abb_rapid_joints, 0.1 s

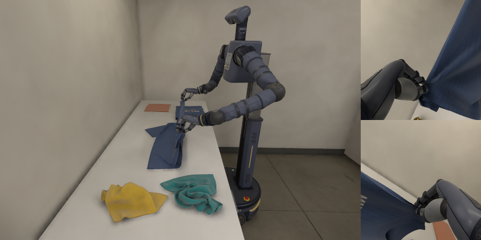R joints 10 34 -66 126 -48 -80 79, 427 -103 1026, 57 -5 -82, 82 -8 57, 0, tips 11 37 125, 21 51 126, 3 52 128, -12 47 122, -27 49 109. L joints -26 63 11 87 143 -33 -111, 478 491 1027, 58 -5 -82, -61 63 -47, 0, tips 18 -39 125, 22 -54 127, 2 -50 126, -13 -47 122, -28 -49 110. Torso joints 884. Base. Camera 529 1455 1487, -5 -93 -38, -100 5 0
T_ROB_R: MoveAbsJ [9.8,33.7,-66.4,125.8,-47.9,-80.2,79.0], vmax, fine, tool0;
T_ROB_R: g_MoveTo 0.0;
T_ROB_R: Set_thumb [11.4,36.9,124.5];
T_ROB_R: Set_index [21.4,50.6,125.7];
T_ROB_R: Set_middle [3.0,51.8,127.6];
T_ROB_R: Set_ring [-12.4,47.0,122.0];
T_ROB_R: Set_little [-27.3,49.2,109.4];
T_ROB_L: MoveAbsJ [-26.3,63.1,10.8,87.2,143.4,-32.8,-110.6], vmax, fine, tool0;
T_ROB_L: g_MoveTo 0.0;
T_ROB_L: Set_thumb [17.9,-39.1,125.1];
T_ROB_L: Set_index [21.9,-54.3,126.8];
T_ROB_L: Set_middle [1.8,-50.4,125.9];
T_ROB_L: Set_ring [-12.6,-47.0,121.6];
T_ROB_L: Set_little [-27.9,-49.4,109.6];
Set_torso [883.5];
Set_base [0.0,0.0,0.0];

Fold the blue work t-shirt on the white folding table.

T_ROB_R: MoveAbsJ [6.1,33.9,-69.1,123.8,-53.6,-79.9,83.1], vmax, fine, tool0;
T_ROB_R: Set_thumb [21.3,83.2,97.4];
T_ROB_R: Set_index [18.5,25.4,112.6];
T_ROB_R: Set_middle [5.7,33.7,117.2];
T_ROB_R: Set_ring [-12.4,47.4,122.0];
T_ROB_R: Set_little [-28.0,49.5,109.3];
T_ROB_L: MoveAbsJ [-29.1,58.1,14.1,86.6,139.6,-35.6,-112.1], vmax, fine, tool0;
T_ROB_L: Set_thumb [21.8,-85.4,96.1];
T_ROB_L: Set_index [17.8,-23.5,111.0];
T_ROB_L: Set_middle [5.4,-37.4,118.0];
T_ROB_L: Set_ring [-12.5,-47.5,121.6];
